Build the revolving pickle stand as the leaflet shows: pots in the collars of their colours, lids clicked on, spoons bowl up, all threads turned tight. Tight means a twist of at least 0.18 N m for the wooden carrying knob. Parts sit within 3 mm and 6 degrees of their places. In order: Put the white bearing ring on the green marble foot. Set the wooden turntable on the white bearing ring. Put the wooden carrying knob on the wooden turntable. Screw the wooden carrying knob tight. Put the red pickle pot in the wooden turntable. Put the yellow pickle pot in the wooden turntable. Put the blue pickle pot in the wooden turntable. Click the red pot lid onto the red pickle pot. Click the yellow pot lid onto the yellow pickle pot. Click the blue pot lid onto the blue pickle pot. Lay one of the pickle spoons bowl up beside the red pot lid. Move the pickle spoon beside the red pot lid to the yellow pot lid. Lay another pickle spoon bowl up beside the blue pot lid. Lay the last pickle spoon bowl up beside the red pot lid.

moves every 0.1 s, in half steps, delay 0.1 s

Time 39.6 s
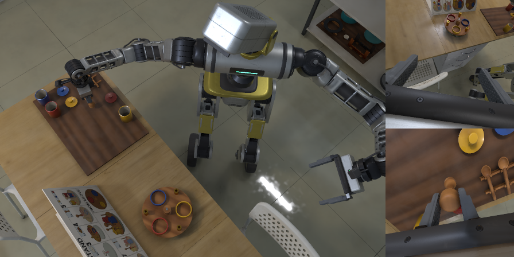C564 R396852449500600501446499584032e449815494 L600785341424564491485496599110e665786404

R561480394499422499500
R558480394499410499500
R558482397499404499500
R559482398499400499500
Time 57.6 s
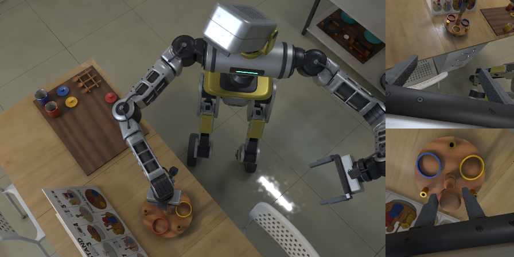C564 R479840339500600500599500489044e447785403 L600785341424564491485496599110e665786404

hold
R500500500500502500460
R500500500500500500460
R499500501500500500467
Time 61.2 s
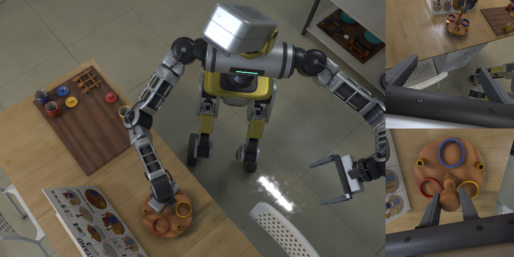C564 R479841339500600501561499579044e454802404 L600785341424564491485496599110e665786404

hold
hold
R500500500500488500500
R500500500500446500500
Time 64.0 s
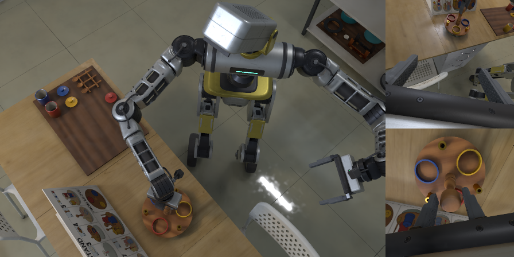C564 R480841339500600500599500485044e447785403 L600785341424564491485496599110e665786404

hold
R500500500
hold
R500500500500500500460
R500500500500500500460
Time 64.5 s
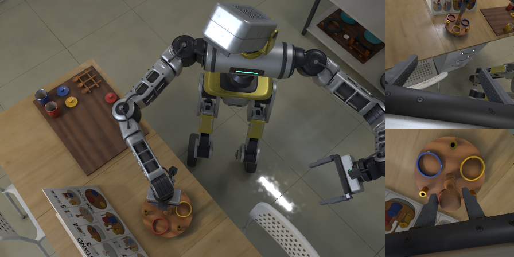C564 R479841339500600500599500488044e447785403 L600785341424564491485496599110e665786404

R500500500500500500461
hold
R500500500500512500500
R500500500500554500500e503512500
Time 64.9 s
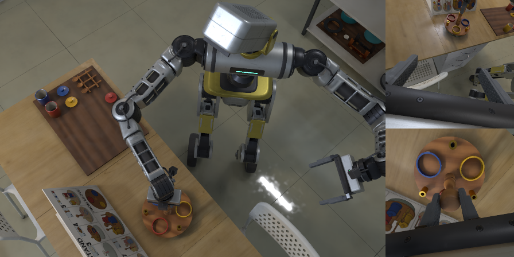C564 R480841339501600500599499487032e447785403 L600785341424564491485496599110e665786404

R500500500500594500500
R499500501500612500500
R499500501501616499500
R497500500501618499500
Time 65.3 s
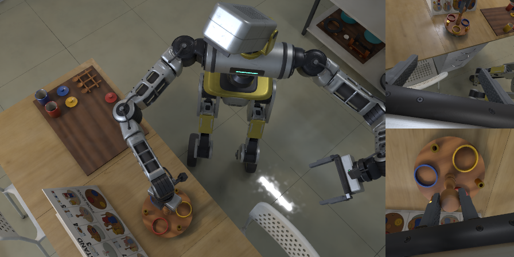C564 R480841339500600499569499427032e447788403 L600785341424564491485496599110e665786404

R496500501500618500500
R497500503500618500500
R497500503500616500500
R496500504500616500500
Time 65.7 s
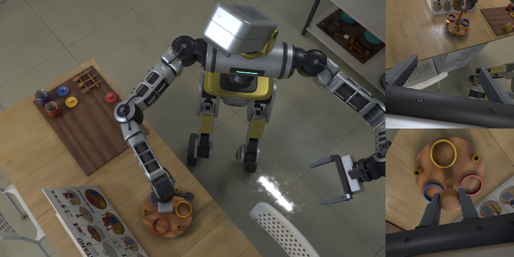C564 R480841338501600499488499401032e448790403 L600785341424564491485496599110e665786404

R496500504501618501500
R496500504501618501500
R497500505503616500500
R497500505503616500500
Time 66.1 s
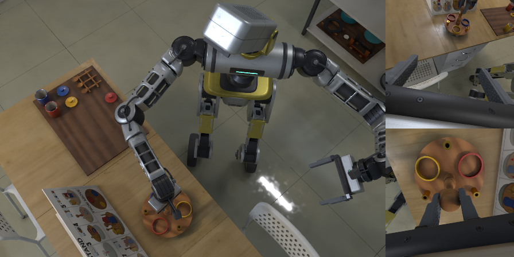C564 R480841338500600499416499446032e449792403 L600785341424564491485496599110e665786404

R498500507503616500500
R498500507501616499500
R498500507501616499500
R500500506501618499500e510520502
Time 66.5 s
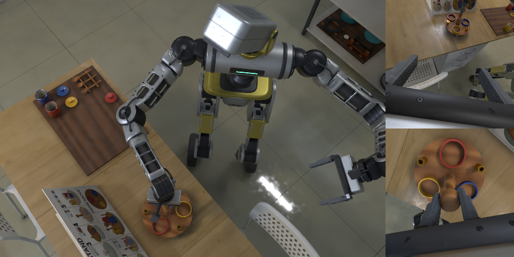C564 R479841338499600499404500529032e449794404 L600785341424564491485496599110e665786404

R503502506501618499500
R503500506501616499500
R503500506501616499500
R503500506500616497500
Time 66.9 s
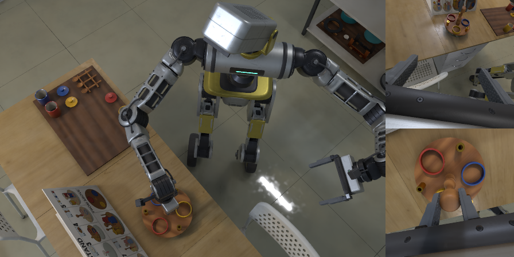C564 R479841338499600500462500592032e452798404 L600785341424564491485496599110e665786404

R504500504500616497500
R503500503500616497500
R503500503500604497500
R503500503500562500500
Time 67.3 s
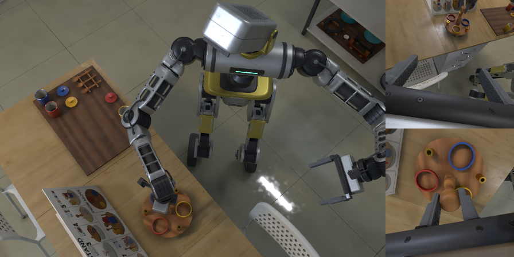C564 R479841338500600500553500585032e454801404 L600785341424564491485496599110e665786404

R503500503500522500500
hold
hold
R500500500500500500500
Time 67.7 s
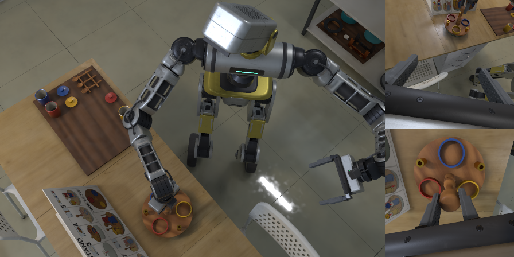C564 R479841339500600500561500579032e454801404 L600785341424564491485496599110e665786404

hold
hold
hold
R500500500500500500512
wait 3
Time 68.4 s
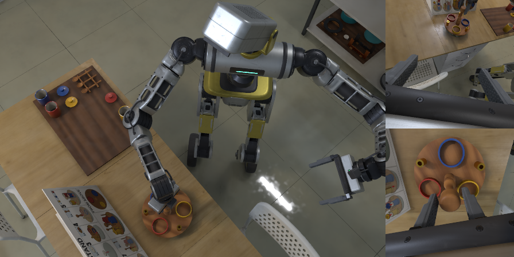C564 R479841339500600501561500579044e454801404 L600785341424564491485496599110e665786404

R500500500500494500500
R501500501500456500500
R501500501500414500500
R501500501500396500500
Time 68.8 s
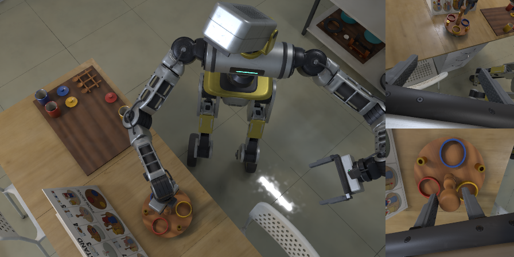C564 R479841339500600501533499594044e453800404 L600785341424564491485496599110e665786404

R500500500500392500500
R500500500500390500500
R500498500500390500500
R500500500500390500500
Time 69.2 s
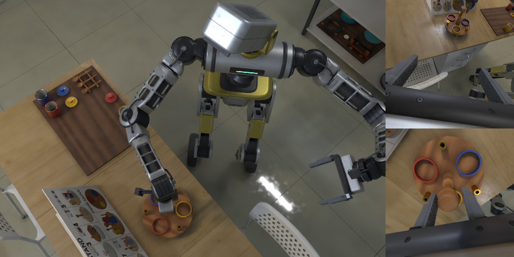C564 R479841339499600501463499593044e451796404 L600785341424564491485496599110e665786404

R500500500500390500500
R500500500499392499500
R500500500499392499500
R500500500500390500500
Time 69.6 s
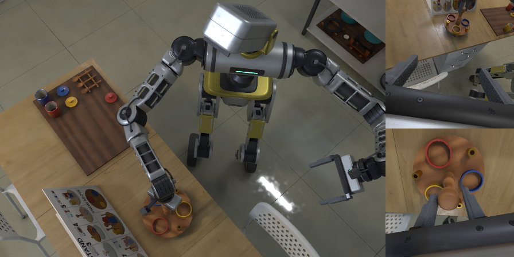C564 R479841339500600500404500527044e449794404 L600785341424564491485496599110e665786404

R501500499500390500500
R500498500500390500500
R499498499500390500500
R500500500500392500500
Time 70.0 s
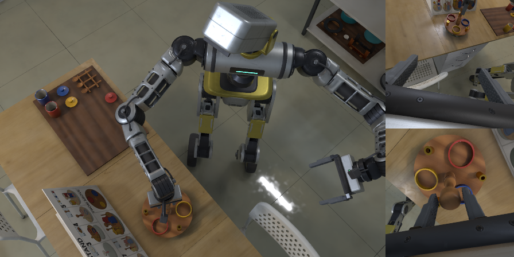C564 R479841339499600500410499456044e448791403 L600785341424564491485496599110e665786404

R500500500500392500500
R500500500500390500500
R500500500499390499500
R500500500499390499500
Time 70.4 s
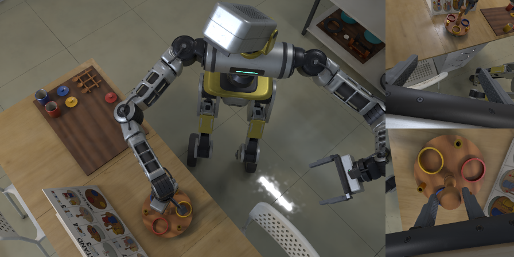C564 R479841339500600500471500404044e447789403 L600785341424564491485496599110e665786404

R500500500500390500500
R500500500500392500500
R500500500500392500500
R500500500500390500500
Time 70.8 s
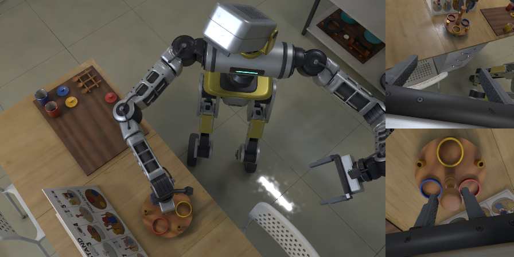C564 R479841339501600500550499413044e447787403 L600785341424564491485496599110e665786404

R500500500500390500500
R500500500500390500500
R500500500500396500500
R500500500500432500500
